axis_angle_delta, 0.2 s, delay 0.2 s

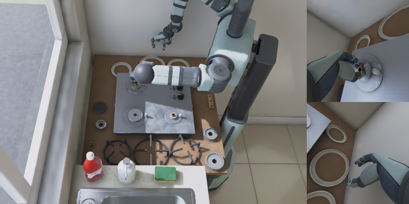R 425 -189 134, -10 3 -99, 98 -14 -10, 50, tips 13 8 105, 20 69 106, 5 74 106, -8 34 55. L 472 64 77, 3 2 -100, -91 42 -2, 13, tips 12 -27 104, 20 -50 105, 5 -55 105, -8 -36 47. Base. Camera 124 1096 1429, 13 -56 -81, -95 -31 6

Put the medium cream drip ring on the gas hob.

right position: -5.7 -3.7 -7.7; rotation: 0.04 0.24 -0.97 15.5; gripper: 2.0; thumb: 0.0 1.6 0.0; index: 0.0 -1.4 0.0; middle: 0.0 -1.8 0.0; ring: 0.0 0.0 -0.1
left position: 0.0 0.0 2.1; gripper: 2.6; thumb: 0.0 0.6 0.0; index: 0.0 -0.8 0.0; middle: 0.0 -0.6 0.0; ring: 0.0 0.2 0.5
base: 0.0 0.0 0.0
